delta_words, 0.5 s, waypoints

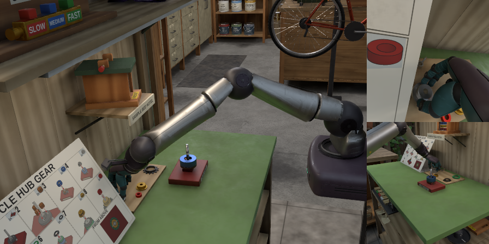R -261 739 1124, -15 99 -5, -58 -5 81, 30, tips 15 23 125, 24 66 126, 6 71 126, -10 40 66, -21 39 59. Base. Camera 770, -3 40 91, 100 7 0

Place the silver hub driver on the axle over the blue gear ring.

R down 1 close 18t502516497i499491498m500492498r500500495l501501496 B500500500
